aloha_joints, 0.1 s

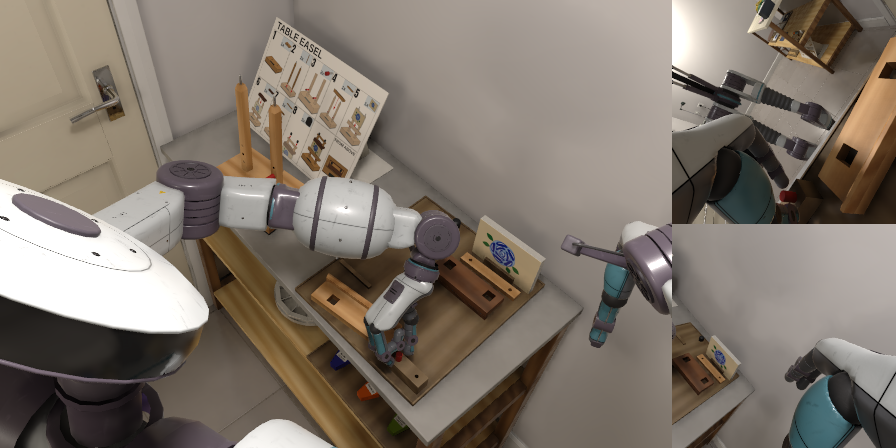R joints 9 111 12 127 81 -54 50, 576 -387 421, 0 0 -100, 100 0 0, 119, tips 21 -14 152, 30 130 154, 6 130 155. L joints 81 15 -86 81 107 -99 -147, 533 -107 62, -19 -38 -91, 90 -44 0, 10, tips 22 -36 153, 23 -80 155, 9 -55 93. Torso joints 522. Base. Camera -27 -307 1129, 55 34 -76, 52 -86 0
[1.422, 0.254, -1.502, 1.413, 1.869, -1.731, -2.563, 0.09, 0.022, -0.036, 0.153, 0.023, -0.080, 0.155, 0.009, -0.055, 0.093, 0.156, 1.929, 0.211, 2.214, 1.411, -0.942, 0.874, 1.00, 0.021, -0.014, 0.152, 0.030, 0.130, 0.154, 0.006, 0.130, 0.155, 0.522, 0.000, 0.000, 0.000]

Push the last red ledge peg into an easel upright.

[1.422, 0.254, -1.502, 1.414, 1.867, -1.730, -2.562, 0.08, 0.022, -0.038, 0.153, 0.023, -0.079, 0.155, 0.009, -0.055, 0.092, 0.156, 1.929, 0.211, 2.214, 1.411, -0.941, 0.874, 1.00, 0.021, -0.014, 0.152, 0.030, 0.130, 0.154, 0.006, 0.130, 0.155, 0.522, 0.000, 0.000, 0.000]
